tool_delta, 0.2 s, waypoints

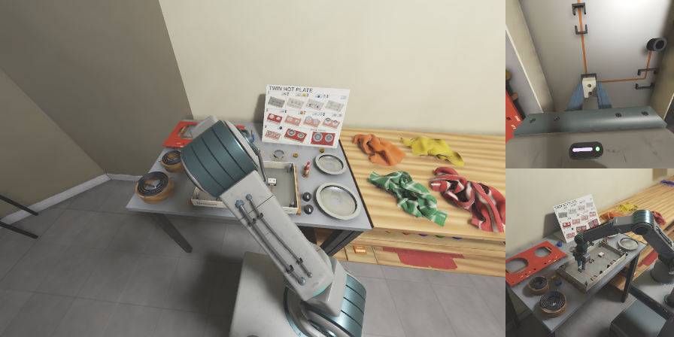R -122 590 483, 0 100 0, -9 0 -100, 23. Base. Camera 634, 0 75 66, 100 0 0

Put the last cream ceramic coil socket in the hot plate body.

R501499507499500501492
